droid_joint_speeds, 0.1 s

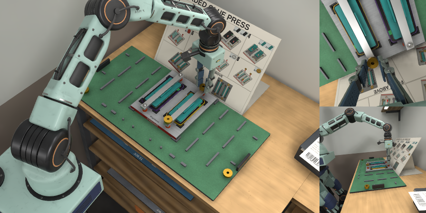R joints -11 59 -41 73 38 62 164, 627 -124 78, 0 -1 -100, 30 95 -1, 29. Torso joints 410. Base. Camera -250 -516 1137, 52 34 -78, 56 -83 1

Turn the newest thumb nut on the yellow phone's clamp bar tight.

[0.00, 0.00, 0.00, 0.00, 0.00, 0.00, 0.00, 1.00, 0.000, 0.000, 0.000, 0.00]
